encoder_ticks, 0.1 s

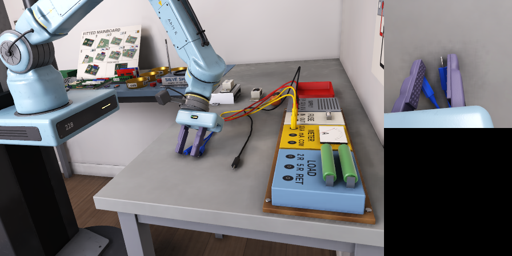R joints -4 57 -5 99 -63 57 -48, 553 -114 16, -18 -62 -77, -96 28 0, 31. Torso joints 540. Base. Camera 814 -680 296, -35 87 -35, 94 33 -12
2003,2693,1992,3179,1330,2694,1504,31,540,0,0,2048

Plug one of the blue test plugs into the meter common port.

2002,2694,1992,3177,1331,2695,1503,16,540,0,0,2048
